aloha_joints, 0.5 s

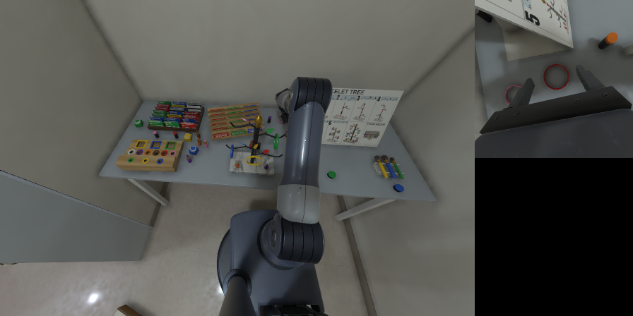R joints 7 64 58 -33 58 99, 644 -179 75, 1 -47 -88, -100 -3 0, 87. Torso joints 510. Base. Camera 12 152 742, 54 -1 -84, -1 -100 0
[0.127, 1.112, 1.007, -0.581, 1.019, 1.729, 0.79, 0.510, 0.000, 0.000, 0.000]

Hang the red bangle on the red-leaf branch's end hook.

[0.120, 1.134, 0.983, -0.617, 1.029, 1.755, 0.79, 0.510, 0.000, 0.000, 0.000]
